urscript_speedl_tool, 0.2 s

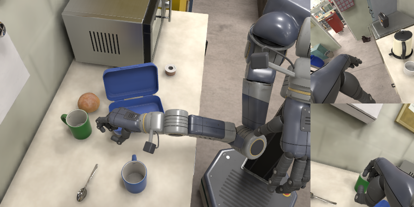R -149 741 428, -59 81 -5, -75 -52 40, 14, tips 17 25 105, 18 65 107, 6 44 73, -10 40 66, -21 39 59. L 221 490 233, -20 98 -1, -4 0 100, 96, tips 15 12 123, 21 -106 124, 4 -106 125, -13 -107 122, -28 -104 102. Camera 1770, 0 80 60, 100 -1 0

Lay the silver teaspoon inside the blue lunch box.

speedl(in_tool([0.056, -0.053, 0.202, 0.68, 0.07, 0.03]), a=5) # right
rq_move(218) # right
set_thumb([0.001, -0.015, 0.011]) # right
set_index([-0.003, 0.037, 0.015]) # right
set_middle([0.000, 0.000, 0.014]) # right
set_ring([0.000, 0.000, 0.017]) # right
set_little([0.000, 0.000, 0.010]) # right
speedl(in_tool([0.000, 0.000, 0.000, 0.00, 0.00, 0.00]), a=5) # left
rq_move(0) # left
set_thumb([0.000, 0.000, 0.000]) # left
set_index([0.000, 0.000, 0.000]) # left
set_middle([0.000, 0.000, 0.000]) # left
set_ring([0.000, 0.000, 0.000]) # left
set_little([0.000, 0.000, 0.000]) # left
